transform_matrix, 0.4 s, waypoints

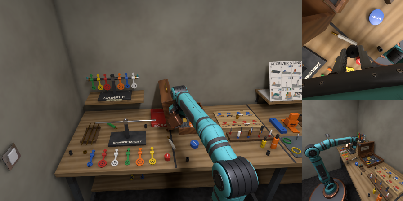R 534 -162 182, 1 -2 -100, -89 -45 0, 28. Base. Camera -215 454 939, 74 -42 -52, -51 -86 -4
matrix: 0.449 -0.893 0.013 0.534 -0.893 -0.450 -0.022 -0.162 0.025 -0.002 -1.000 0.182; gripper: 0.028
base: 0.000 0.000 0.000

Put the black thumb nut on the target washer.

matrix: 0.687 -0.726 0.018 0.634 -0.726 -0.688 -0.011 -0.044 0.020 -0.005 -1.000 0.230; gripper: 0.000
